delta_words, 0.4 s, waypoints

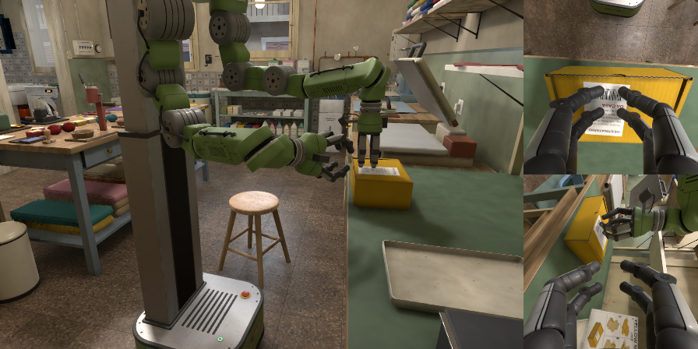R 191 223 768, 78 24 58, 19 -97 14, 27, tips 18 -22 146, 18 22 146, -18 21 147, -18 -21 147. L 318 292 961, 3 100 -2, 21 2 98, 19, tips 18 17 147, 18 -17 146, -18 -17 147, -18 17 147. Base. Camera 1218, 0 33 94, 100 0 0

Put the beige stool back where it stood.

R right 1 tipaway 0 open 30t500483500i500517500m500517500r500483500 L left 4 up 30 away 15 tipnear 4 ccw 3 tipright 1 open 29t500516500i500483500m500483500r500517500 B500501500
